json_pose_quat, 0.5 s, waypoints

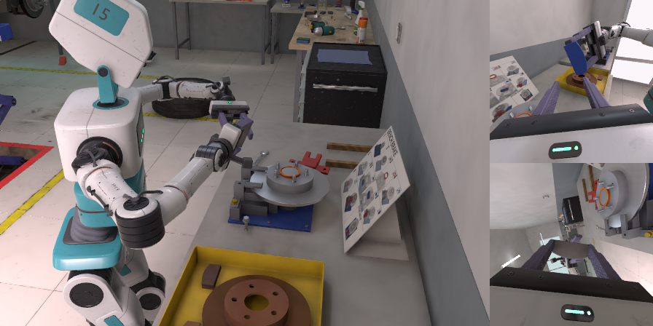R 445 -35 339, 44 88 -18, -39 1 -92, 85. L 449 54 301, 14 -96 -24, -98 -18 13, 59. Base. Camera 281 -1277 909, 12 88 -47, 99 -14 0
{"right": {"position": [0.445, -0.035, 0.339], "rotation": [0.640, -0.704, 0.306, -0.035], "gripper": 0.085}, "left": {"position": [0.449, 0.054, 0.301], "rotation": [0.434, 0.629, -0.473, 0.438], "gripper": 0.059}, "base": [0.000, 0.000, 0.000]}

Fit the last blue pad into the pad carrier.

{"right": {"position": [0.445, -0.035, 0.340], "rotation": [0.641, -0.703, 0.305, -0.035], "gripper": 0.075}, "left": {"position": [0.440, 0.038, 0.341], "rotation": [0.588, 0.588, -0.392, 0.393]}}
